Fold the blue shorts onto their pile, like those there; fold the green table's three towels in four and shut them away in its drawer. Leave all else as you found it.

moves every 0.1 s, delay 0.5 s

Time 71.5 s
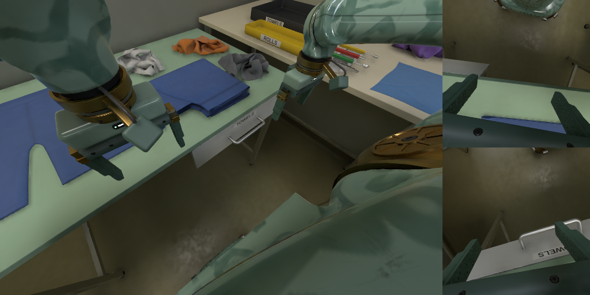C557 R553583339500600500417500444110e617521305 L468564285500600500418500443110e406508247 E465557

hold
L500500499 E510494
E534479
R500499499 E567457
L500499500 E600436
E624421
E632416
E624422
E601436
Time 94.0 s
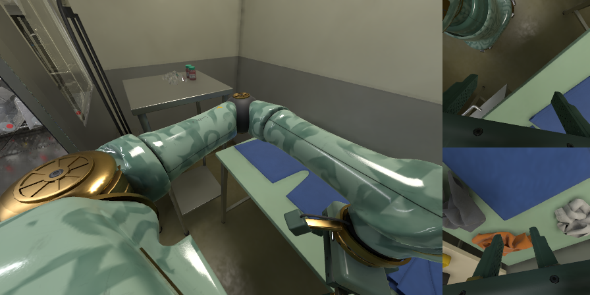C541 R659586235541591508480500598039e614566173 L547591269500600500543500590110e512544333 E550540

B523463570
B521467563
B519470557
B515475547
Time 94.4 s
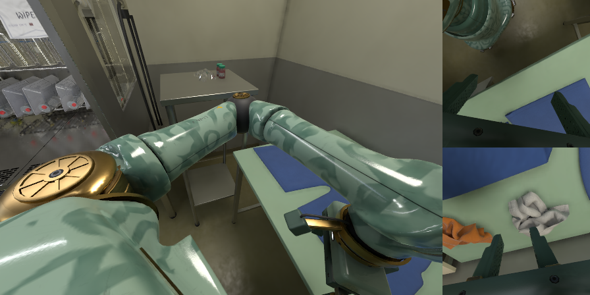C541 R659586235541591508480500598039e610566170 L547591269500600500543500590110e513544333 E550540

B511481536
B508486526
B505492515
hold
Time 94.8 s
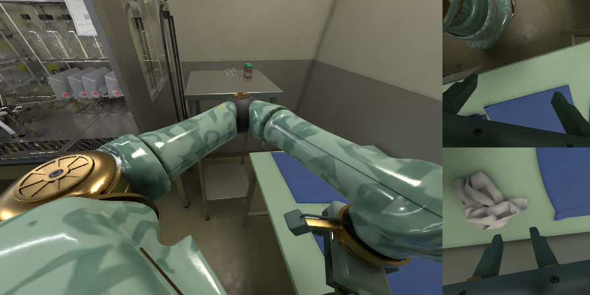C541 R659586235541591508480500598039e610566170 L547591269500600500543500590110e513544333 E550540

hold
hold
hold
hold
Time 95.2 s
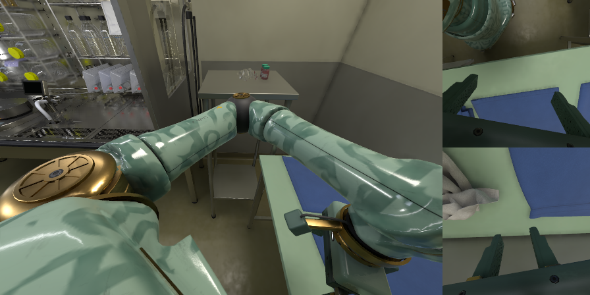C541 R659586235541591508480500598039e610566170 L547591269500600500543500590110e513544333 E550540

hold
hold
E496500
E479502
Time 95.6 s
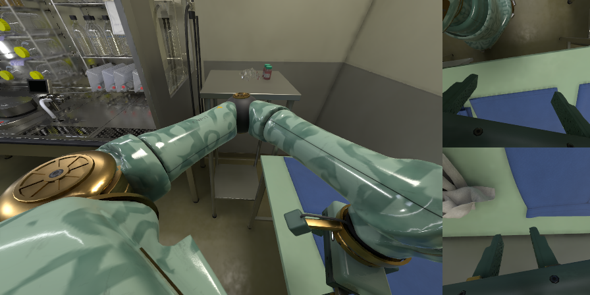C541 R659586235541591508480500598039e611566170 L547591269500600500543500590110e513544333 E550540

E450504
E417506
E386507
E362509
E348510
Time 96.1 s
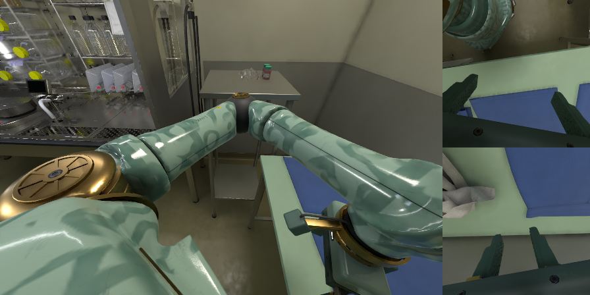C541 R659586236541591509479500598039e611566171 L547591269500600500542500591110e512544333 E550540

E345510
E353510
E371509
E398507
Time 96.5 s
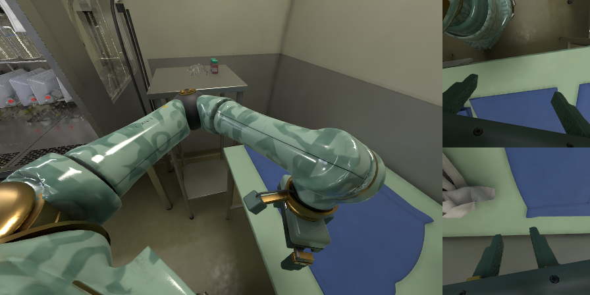C542 R647586291536591522446500584039e624566213 L530591283500600500508500600110e476543331 E529541

E433504
hold
hold
hold
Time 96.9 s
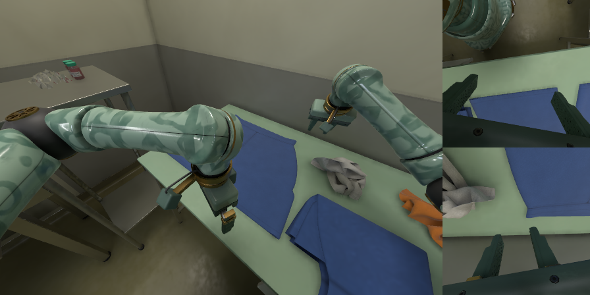C545 R581585368515591539406500535039e610565292 L492590291500600500447500585110e420542297 E492544

hold
hold
hold
R499501502 L504501501500500500491
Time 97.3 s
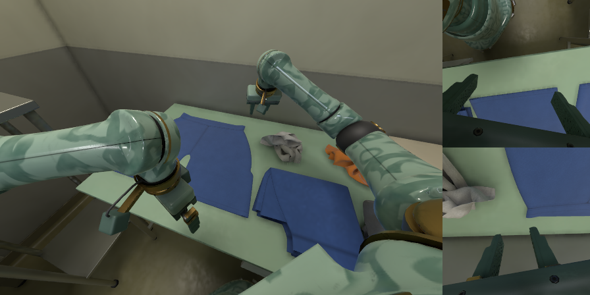C546 R537584386503591542400500506039e587565322 L475589287500600500424500565110e404542271 E475545

R496510513 L521509507502500498500
R492521526501501500500 L539517514504500497486
R490526532 L548521518505500496500e537526517
R490524531501501500503 L547520517506500495491e537528513
R490522528502501500500 L544519515506501495500e534527509
R491521526502501500500 L541518513506501495490e532525506
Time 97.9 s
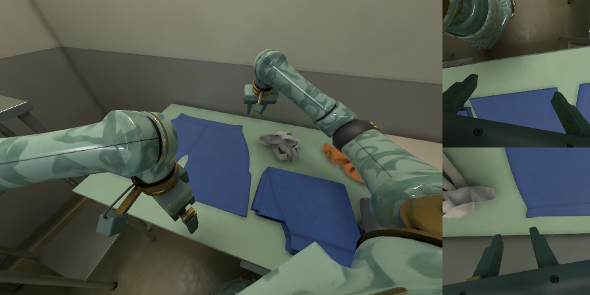C546 R536585387503591542400500506039e585566323 L476590287500600500424500565101e407543272 E475545

R492522525502502500500 L539519513506500495500e529526503
R493521523 L535518512506500495491
R493519520502501500500 L530517511506500495500
R494518517502501500500 L527517509507501495491
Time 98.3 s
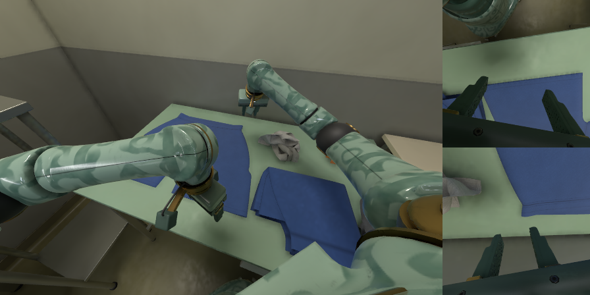C546 R533594398503591542400500507042e576569324 L493598293505600506424500565081e419551277 E475545

R495518514 L522516507506501495500
R496517512501501500500 L518516505506500495490
R497516508502501500500 L512515504506500495500
R498515504502501500500 L507515502506500495500
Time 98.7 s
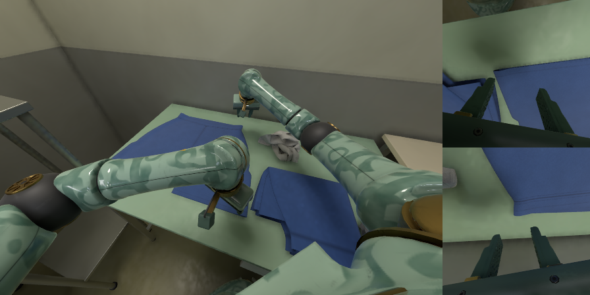C546 R530604409504590543400500510042e567569326 L509605299512598513424500565062e432561278 E475545

R499514502501501500500 L503514500
R500513500 L501513499
R500513499 L500512500
R500511499 L500512499e501511495
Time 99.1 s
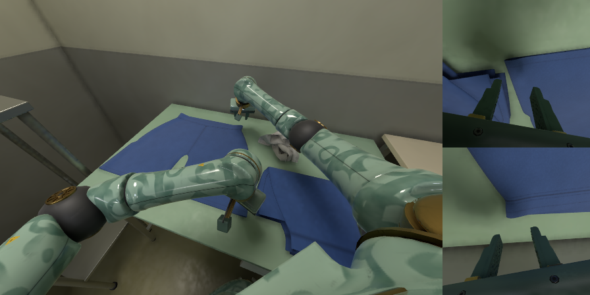C546 R528612415505590544401500511042e559568327 L519612302518596521425500566043e438569277 E475545

R500510500 L500511499
R500509500 L500509499
L500506500
R500501499
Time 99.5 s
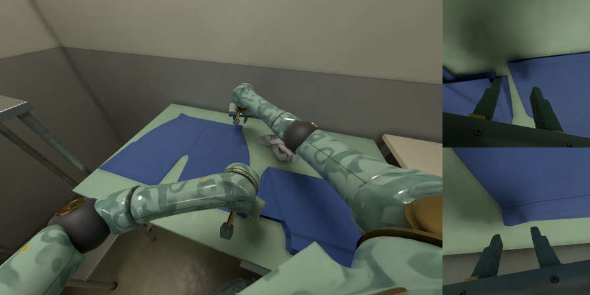C546 R527618417506589545401500513042e556570327 L521618303522594526425500566043e438575274 E475545

hold
hold
hold
hold
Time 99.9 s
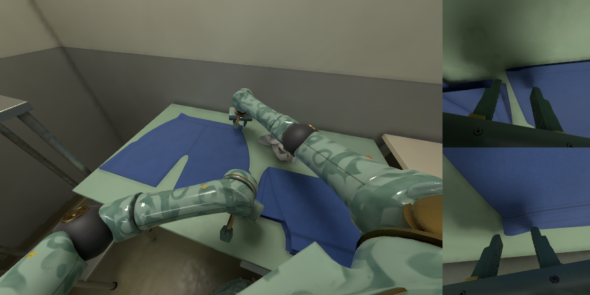C546 R527623417506589545401500513042e555571326 L521623303522594526425500566043e438579272 E475545

L500499499
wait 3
R500501499 L500502499
R499503499 L500504499500501500500
R499505498 L500505500
R498505498 L499505500
R498505499 L499506499
R498505499 L499505499
